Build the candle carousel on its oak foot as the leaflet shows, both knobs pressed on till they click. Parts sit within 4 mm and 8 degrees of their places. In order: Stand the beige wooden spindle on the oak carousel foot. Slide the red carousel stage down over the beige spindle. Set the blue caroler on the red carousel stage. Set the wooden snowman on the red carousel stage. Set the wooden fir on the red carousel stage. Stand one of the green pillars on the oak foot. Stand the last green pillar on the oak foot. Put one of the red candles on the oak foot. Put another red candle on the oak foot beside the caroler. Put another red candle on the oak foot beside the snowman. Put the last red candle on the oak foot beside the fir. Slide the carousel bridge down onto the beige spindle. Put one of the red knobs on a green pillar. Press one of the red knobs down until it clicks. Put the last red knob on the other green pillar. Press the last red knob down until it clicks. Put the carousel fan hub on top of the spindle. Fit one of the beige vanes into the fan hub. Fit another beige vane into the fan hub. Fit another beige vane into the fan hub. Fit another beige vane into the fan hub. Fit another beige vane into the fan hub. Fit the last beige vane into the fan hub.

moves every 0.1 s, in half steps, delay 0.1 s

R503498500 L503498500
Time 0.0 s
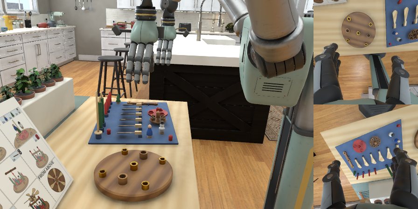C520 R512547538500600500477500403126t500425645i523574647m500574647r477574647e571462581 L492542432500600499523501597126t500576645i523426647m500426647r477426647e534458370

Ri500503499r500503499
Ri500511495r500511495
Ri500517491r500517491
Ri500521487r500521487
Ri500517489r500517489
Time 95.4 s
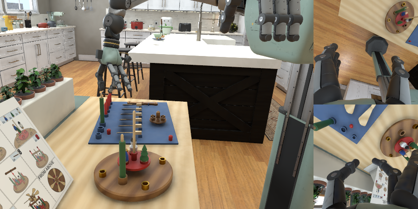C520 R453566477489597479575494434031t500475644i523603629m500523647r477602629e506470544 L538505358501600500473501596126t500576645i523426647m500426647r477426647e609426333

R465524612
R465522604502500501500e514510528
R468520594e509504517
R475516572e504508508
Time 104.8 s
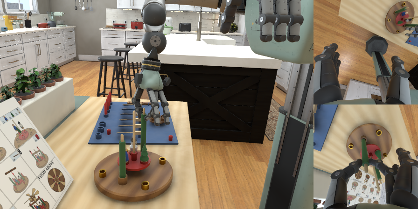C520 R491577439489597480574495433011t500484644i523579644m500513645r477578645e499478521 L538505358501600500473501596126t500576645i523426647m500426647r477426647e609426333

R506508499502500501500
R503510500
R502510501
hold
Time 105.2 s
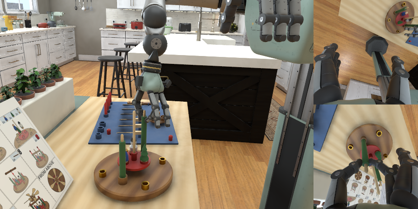C520 R491579439489598481574496433011t500484644i523579644m500513645r477578645e498479520 L538505358501600500473501596126t500576645i523426647m500426647r477426647e609426333

hold
hold
R502500501
R502500501
hold
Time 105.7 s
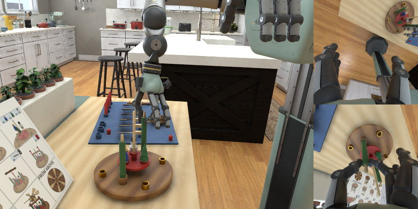C520 R491580439489597481574496433011t500484644i523579644m500513645r477578645e498480520 L538505358501600500473501596126t500576645i523426647m500426647r477426647e609426333

hold
R502508504
R502518504
R502520504
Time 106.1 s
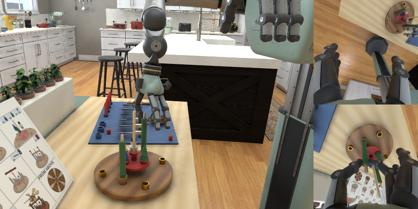C520 R492581439489598481574496433011t500484644i523579644m500513645r477578645e498481520 L538505358501600500473501596126t500576645i523426647m500426647r477426647e609426333

R502514501t500520491m500471484
Rt500507497m500489496
Rt500499500m500500501
Rm500501500
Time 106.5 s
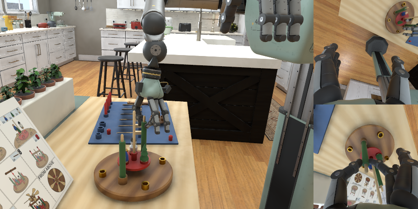C520 R491584439489597481574496433012t500484644i523579644m500514646r477578645e498483519 L538505358501600500473501596126t500576645i523426647m500426647r477426647e609426333

Rt500499500
Rt500499500m500500499
Rt500497500m500501499
hold
Rm500502500
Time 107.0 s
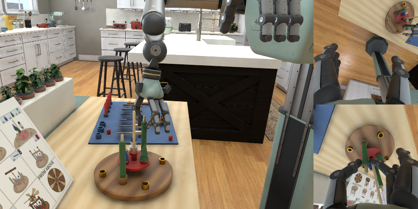C520 R491584439489597481574496433017t500481644i523579644m500516646r477578645e498483519 L538505358501600500473501596126t500576645i523426647m500426647r477426647e609426333

Ri500507497m500503500r500507496
Rt500499501i500513493m500503501r500514492
Rt500499501i500514492r500514492
Rt500499501i500513491m500502501r500513491
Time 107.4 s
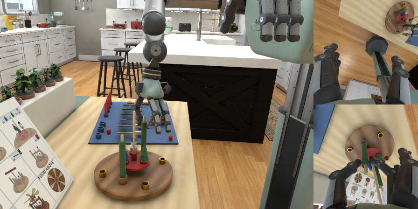C520 R492584439489597481574496433021t500480644i523585642m500518646r477584642e498483519 L538505358501600500473501596126t500576645i523426647m500426647r477426647e609426333

Rt500499500i500512491r500512491
Rt500499500i500509493r500510493
R502496501t500498500i500506495m500502500
R500480503t500496500m500504500r500503498
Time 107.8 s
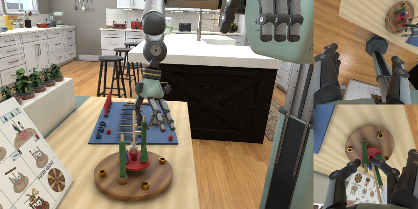C520 R491584439489597481574496433024t500478645i523600632m500520647r477600632e498483519 L538505358501600500473501596126t500576645i523426647m500426647r477426647e609426333

R501460506t500497500m500503500
R496440515e504460518
R489432527t500501500m500498500e507454533
R471444558t500504499i500499501m500494498r500499500e514466561
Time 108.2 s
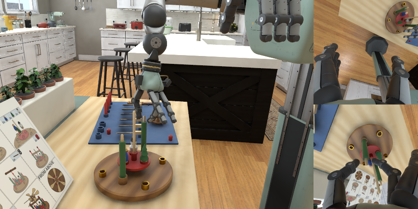C520 R491578439489597481574496433030t500476645i523602629m500523647r477602630e499478522 L538505358501600500473501596126t500576645i523426647m500426647r477426647e609426333

R455464592t500501500i500501500m500499500r500500499e522480587
R447484608t500503499i500500501m500495499r500499500e527494593
R446496610t500500501i500500499m500501501r500502499e530500589
R445502609r500500501e532506580
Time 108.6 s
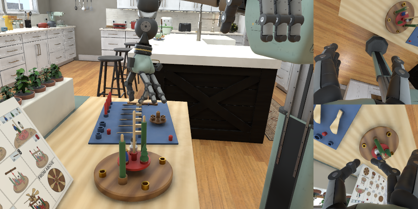C520 R482568457489597481574495433025t500477644i523603629m500520646r477601630e503472539 L539505358501600500473501596126t500576645i523426647m500426647r477426647e609426333

R445504609i500501499r500501500e534506571
R445504609e534504564
R447504608i500500501m500501500
R447504608i500500501
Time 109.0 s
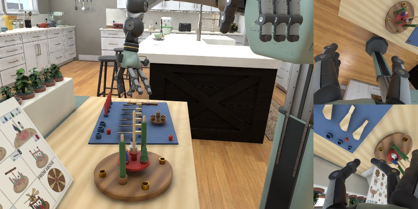C520 R470569480489597480574495433025t500477645i523603629m500520647r477603629e511473556 L538505358501600500473501596126t500576645i523426647m500426647r477426647e609426333

R446504607
R446504607
R447506608500500500500i500501499e519502525
R447508608e510500513
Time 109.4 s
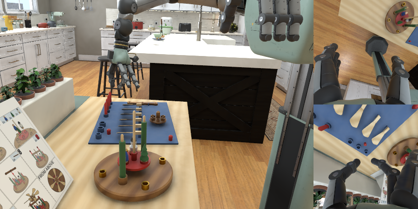C520 R459570501489597480575494434026t500477645i523602630m500521647r477602630e517476565 L538505358501600499473501596126t500576645i523426647m500426647r477426647e609426333

R445512604
R450532598
R456552590
R468572569
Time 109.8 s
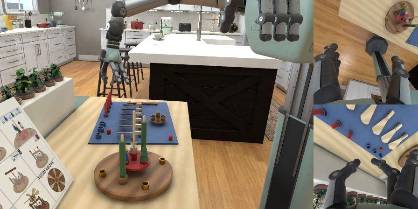C520 R447573524490597479575494434026t500477645i523601630m500521647r477602630e519477567 L538505358501600499473501596126t500576645i523426647m500426647r477426647e609426333

R480582543
R490576523
R498556509
R503528500
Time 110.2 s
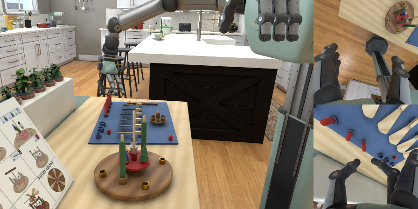C520 R440591538490597479575494434026t500477645i523601630m500521647r477602630e515486563 L538505358501600499473501596126t500576645i523426647m500426647r477426647e609426333

R504512498
R502502497499500502500
hold
hold
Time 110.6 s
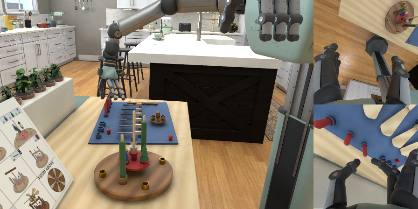C520 R440595538489597479575494434026t500477645i523601630m500521647r477602630e514488562 L538505358501600499473501596126t500576645i523426647m500426647r477426647e609426333

hold
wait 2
R504496498
hold
hold
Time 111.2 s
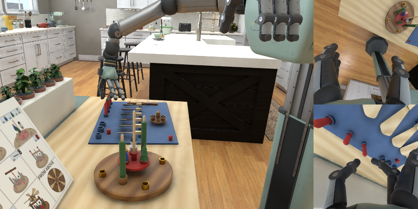C520 R440595538489597479575494434026t500477645i523601630m500521647r477602630e514488562 L538505358501600499473501596126t500576645i523426647m500426647r477426647e609426333

hold
R503510500
R504522498
R504528498501500498500
R504530498
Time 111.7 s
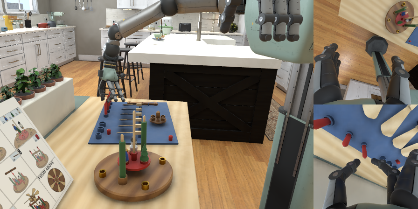C520 R440597538489597479575494434026t500477645i523601630m500521647r477602630e514490561 L538505358501600499473501596126t500576645i523426647m500426647r477426647e609426333

R503528500
R503524500
R501512498
R503504500
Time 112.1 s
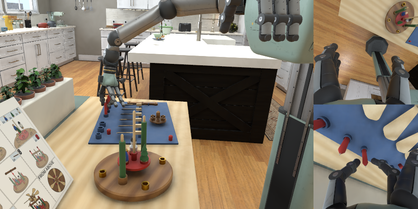C520 R440604538490597479574494434026t500477645i523601630m500521647r477602630e513493559 L538505358501600499473501596126t500576645i523426647m500426647r477426647e609426333

R503498500
Re495494494
hold
Rt500502500i500501499m500498500
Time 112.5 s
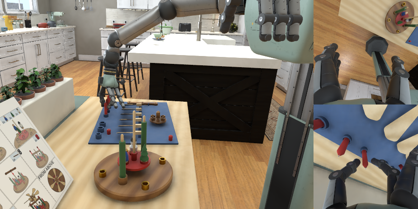C520 R440605537490597479574494433026t500477645i523601630m500521647r477602630e512493558 L538505358501600499473501596126t500576645i523426647m500426647r477426647e609426333

Rt500504499m500496499
Rt500507497i500499501m500491497r500498502
Rt500502500i500502498m500499500r500500499
Rt500499500m500502501
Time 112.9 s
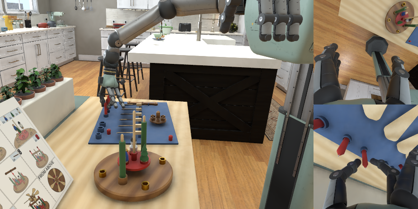C520 R440605537490597479575494434019t500480645i523601631m500517646r477602630e512493558 L538505358501600499473501596126t500576645i523426647m500426647r477426647e609426333

Rr500502498
Rr500504496
Rr500504496
R502502501
R500504503t500501500i500502498m500499500r500503497
